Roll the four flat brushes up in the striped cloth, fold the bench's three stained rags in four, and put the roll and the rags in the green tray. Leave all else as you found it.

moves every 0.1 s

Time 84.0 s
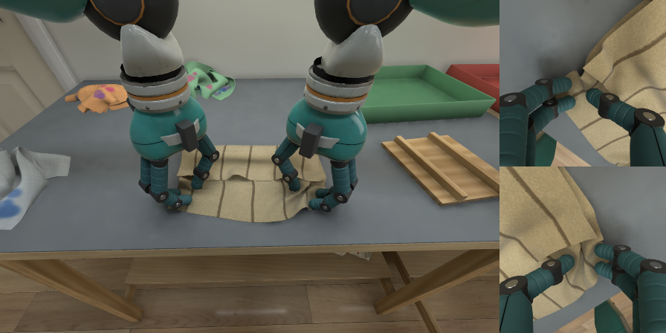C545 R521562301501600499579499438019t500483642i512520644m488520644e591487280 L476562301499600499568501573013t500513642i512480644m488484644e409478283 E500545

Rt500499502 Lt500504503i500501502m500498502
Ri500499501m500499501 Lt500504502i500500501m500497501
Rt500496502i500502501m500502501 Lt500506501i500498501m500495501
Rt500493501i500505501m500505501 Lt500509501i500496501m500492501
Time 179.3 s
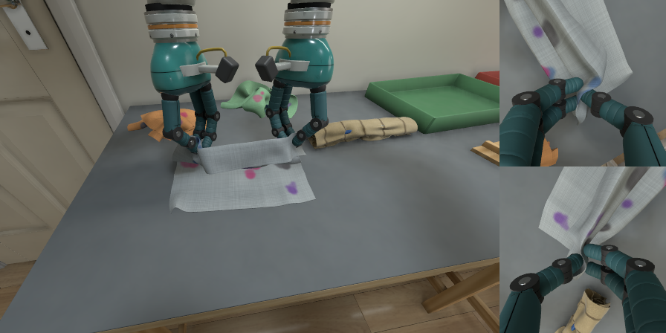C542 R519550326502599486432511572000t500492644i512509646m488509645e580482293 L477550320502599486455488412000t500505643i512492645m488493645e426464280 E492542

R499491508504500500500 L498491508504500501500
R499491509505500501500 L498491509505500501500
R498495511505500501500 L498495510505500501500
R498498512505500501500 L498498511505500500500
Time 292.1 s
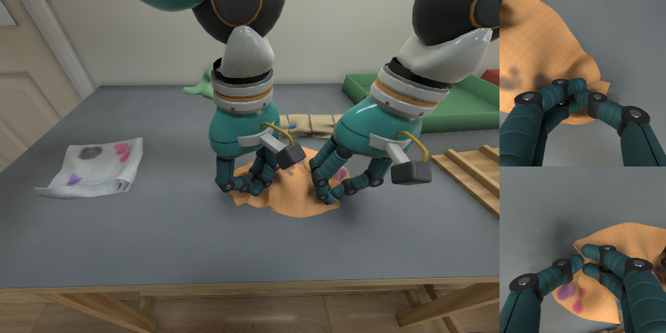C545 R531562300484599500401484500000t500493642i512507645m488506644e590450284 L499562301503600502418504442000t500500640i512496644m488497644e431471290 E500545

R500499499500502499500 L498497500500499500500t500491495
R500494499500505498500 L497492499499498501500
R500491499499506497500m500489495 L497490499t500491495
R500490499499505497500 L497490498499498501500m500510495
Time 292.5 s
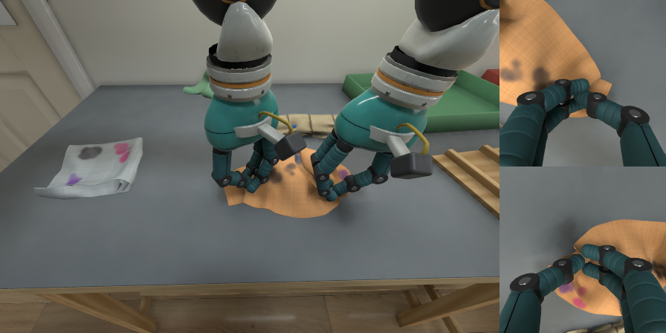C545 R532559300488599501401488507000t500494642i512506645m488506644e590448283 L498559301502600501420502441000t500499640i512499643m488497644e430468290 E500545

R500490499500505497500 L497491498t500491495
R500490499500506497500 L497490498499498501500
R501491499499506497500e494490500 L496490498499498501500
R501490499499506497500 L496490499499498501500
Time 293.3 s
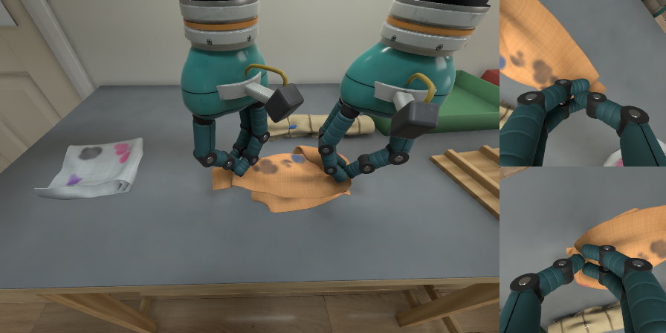C545 R532548300496600501404495528000t500494642i512506645m488506644e587440282 L494547300500600500424500435000t500499640i512499643m488497644e425461290 E500545

R499484500499509498500 L493483499500497500500
R500485500499509498500 L493484499500497500500
R500483502499509499500 L493484499500497500500
R500483501499509499500 L493484499499497500500
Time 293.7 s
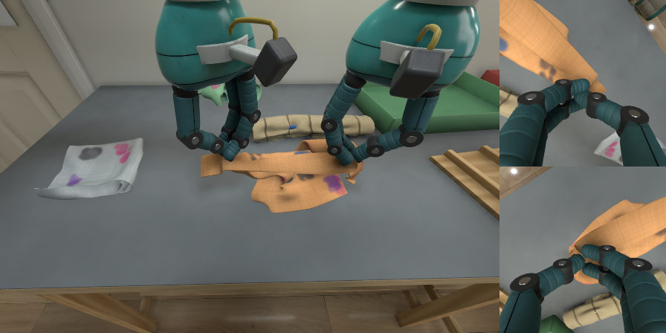C545 R532540300498600500409498541000t500494642i512506645m488506644e588435280 L490540299500600500427500432000t500499640i512499643m488497644e421456289 E500545

R500484500499509498500 L494483499499497500500
R499485500500509498500 L494484499500497500500
R499490501500506499500 L496491500i500508497m500510496
hold
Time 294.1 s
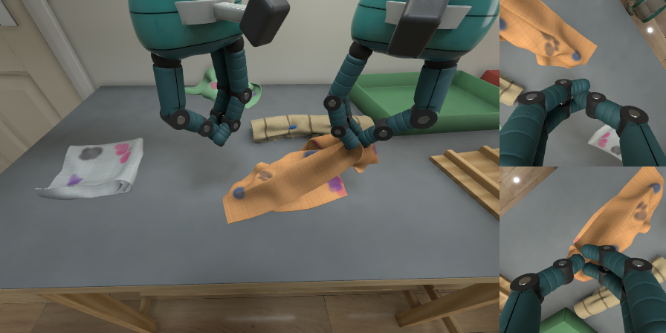C545 R532535300500600500413500550000t500494642i512506645m488506644e588431279 L488535299501600500429500429000t500498640i512500643m488498644e418452288 E500545

L500500500
Lt500491495m500510495
Lt500490495i500508496
Lm500510495
R501502500 L502503499t500495497i500503498m500506497
R502505500 L506508498t500513502i500487502m500489501
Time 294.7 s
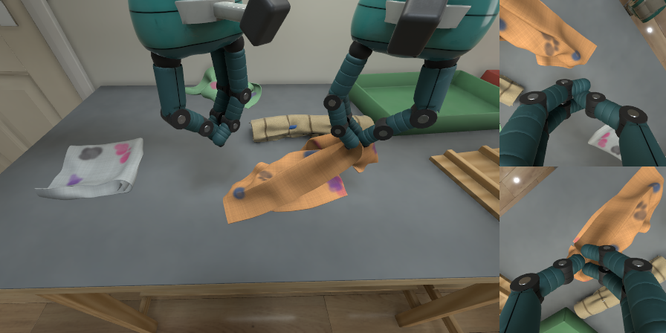C545 R532535300500600500413500550000t500494642i512506645m488506644e588431279 L489535299500600500429500429000t500498641i512500643m488498644e419452288 E500545

R502508500 L508511497t500532505i500475504m500471503
R502508500 L508512497501501499500t500538505i500469504m500466503
R501508500m500489495 L509512496t500533504i500470503
R501508499e497502502 L509512496t500516500
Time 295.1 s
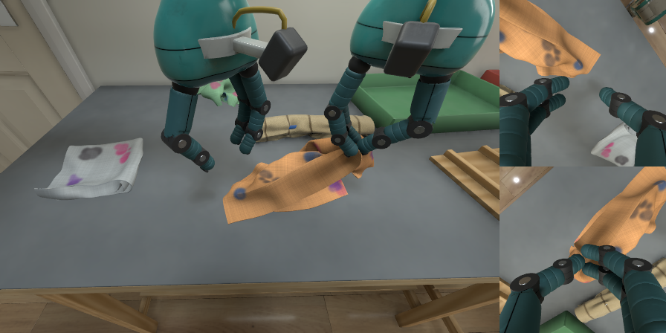C545 R533539300500600500413500550000t500494642i512506645m488506644e588433280 L492540297501600501429501430044t500532645i512473647m488469647e422456289 E500545

R502508499 L509511497
R502507500 L508511497501501499500
R502507501 L508512496m500500499
R502507500 L508512495t500499500i500500499
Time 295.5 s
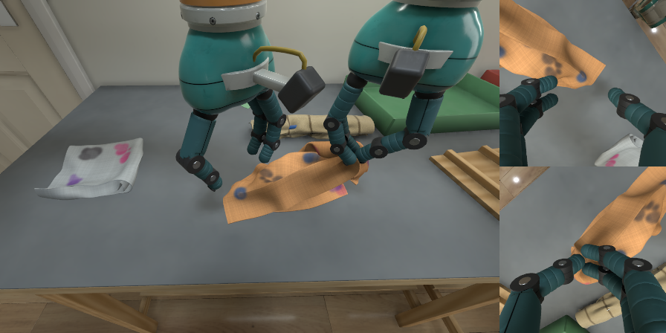C545 R533542300500600500413500550000t500494642i512506645m488506645e587434281 L496545296502600501428502430057t500538645i512464647m488463647e425459290 E500545

R502508500 L509511497501501500500t500499501
R502508500 L509511497501501499500
R502506500 L507512497
L503513498
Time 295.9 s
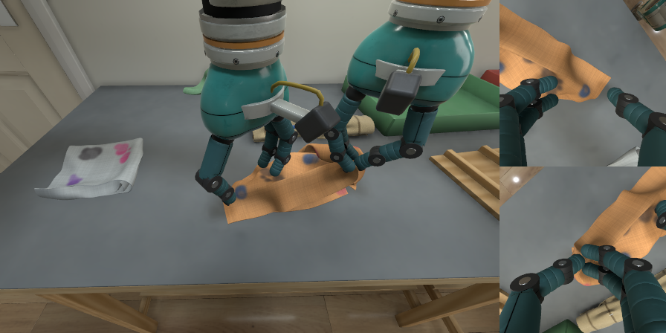C545 R534545300500600500413500550000t500494642i512506645m488506645e587436281 L500550295503600502428504431056t500537646i512464646m488464646e429463290 E500545

L500513499
L499513500
L500513500
L500513500
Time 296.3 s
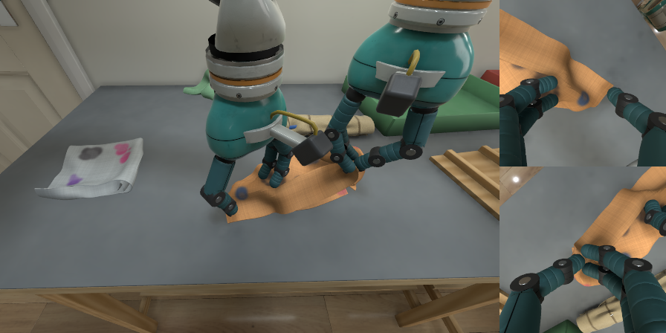C545 R534545300500600500413500550000t500494642i512506645m488506645e587437281 L500556294503600502428504431056t500537646i512464646m488464646e430466290 E500545

L500512500
L500510500
L500509500
L500509501
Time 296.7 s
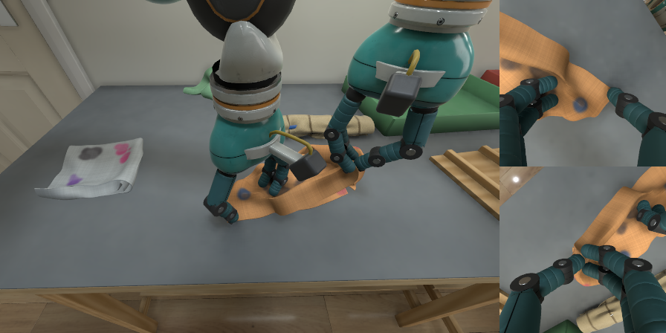C545 R534545300500600500413500550000t500494642i512506645m488506645e587437281 L500561294503600502428504431056t500537646i512464646m488464646e431470290 E500545

L500506500
L500503500i500500501
hold
hold
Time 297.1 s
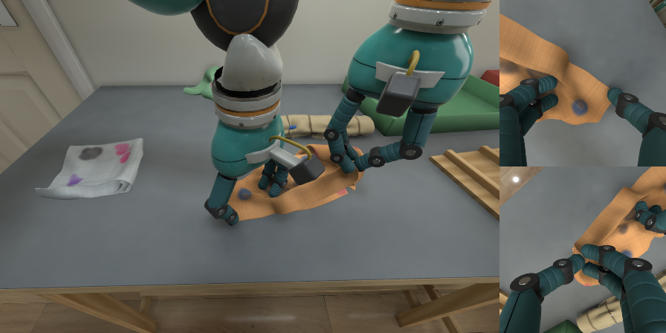C545 R534545300500600500413500550000t500494642i512506645m488506645e587437281 L500562294502600502427503431056t500537646i512463647m488464646e431470290 E500545

Lt500499500i500501500m500501500
Lt500496499i500503499m500503500
Lt500490498i500508498m500508499
Lt500483497i500512498m500512498
L501502501i500511498m500511498
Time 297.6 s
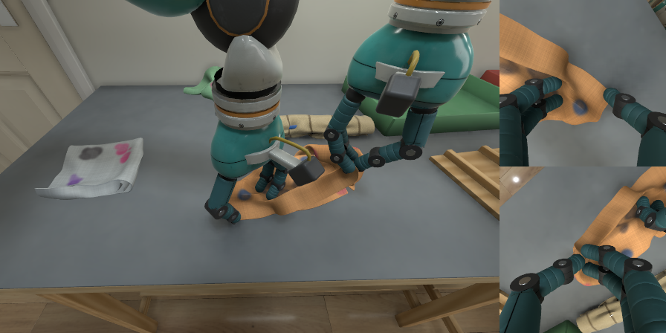C545 R534545300500600500413500550000t500494642i512506645m488506645e587437282 L500562294502600502427503431040t500528644i512471645m488472645e431470290 E500545

Lt500484497i500511499m500511499
Rt500514493 L501501501t500492499
Lt500498500i500505500m500504500
Lt500501502m500501501
Rm500488494 L500501500t500505502i500500501m500497501
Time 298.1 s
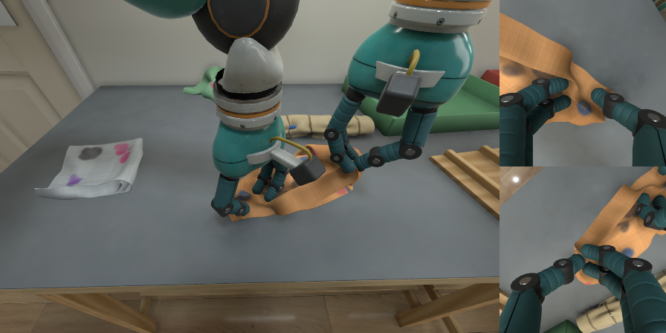C545 R534545300500600500413500550000t500494642i512506645m488506645e587437281 L500562295503600503428504431024t500519643i512476645m488479645e431471290 E500545

Ri500487494 Lt500510502i500496501m500493501
Lt500513502i500493501m500491501
Lt500513502i500493501m500491501
Lt500513502i500493501m500492501
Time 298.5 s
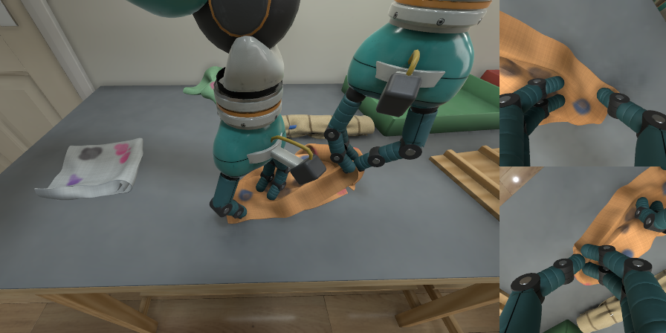C545 R534545300500600500413500550000t500494642i512506645m488506645e587437281 L500562295503600502428504431037t500526644i512471646m488471646e431471290 E500545

Lt500512502i500497501m500494501
L499502500t500512502
Lt500505502m500499500
L499502500t500497500i500504499m500504499
Lt500490498i500509498m500509498
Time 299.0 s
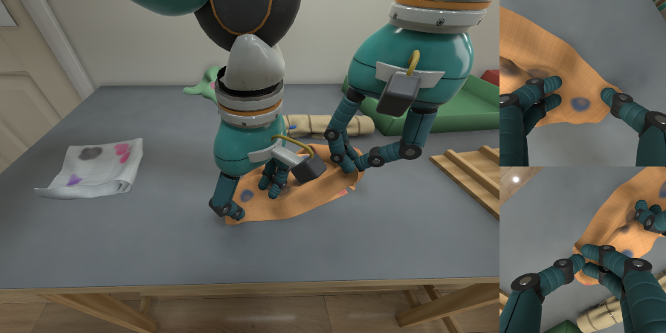C545 R534545300500600500413500550000t500494642i512506645m488506645e587437281 L500562295503600502428504431043t500529644i512469647m488468646e431471290 E500545

Lt500486496i500513497m500513497
L501502501t500488497i500510498m500510498
Lt500494500i500505500m500505500
Lt500500502
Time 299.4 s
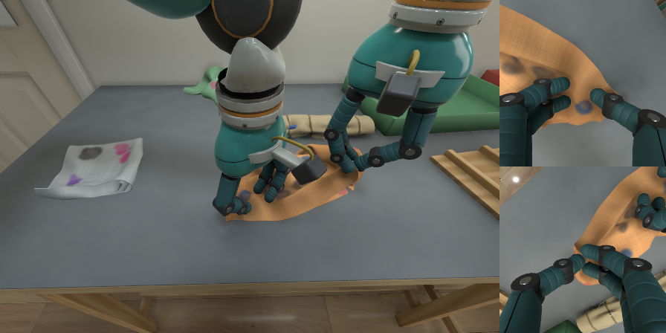C545 R534545300500600500413500550000t500494642i512506645m488506645e587437281 L501562295503600502428504431020t500516642i512478645m488479644e432471290 E500545

R500500500 Lt500503502
Lt500505502i500499501m500498501
Lt500509502i500496501m500495501
L500501500t500511502i500495501m500494501
Lt500511502i500494501m500494501
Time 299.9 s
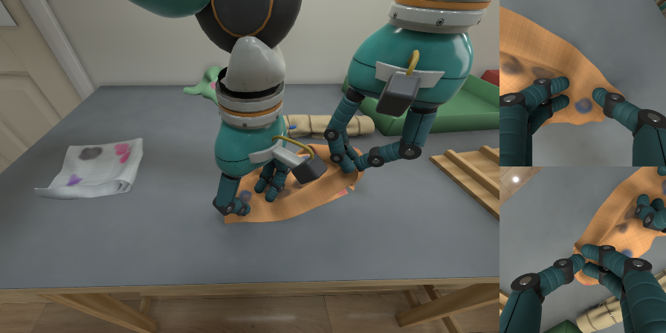C545 R534545300500600500413500550000t500494642i512506645m488506645e587437281 L501562295503600503428504431027t500521644i512476646m488476646e432471290 E500545

Lt500511502i500495501
L499502500t500511503i500495501m500498501
Lt500511503
hold
